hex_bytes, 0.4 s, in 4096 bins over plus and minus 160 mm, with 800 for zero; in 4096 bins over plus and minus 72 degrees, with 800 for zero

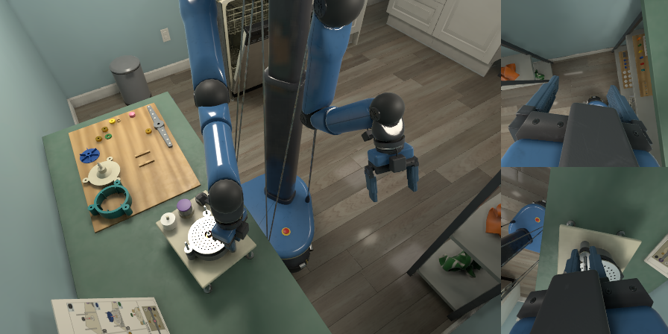R -80 796 389, -2 100 1, -47 0 -88, 21. L 344 692 473, 22 88 -42, -97 15 -19, 94. Base. Camera 930, -3 78 63, 100 4 0

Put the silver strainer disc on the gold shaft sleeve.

8067FA870800800800FFF800800800800800800000800800800
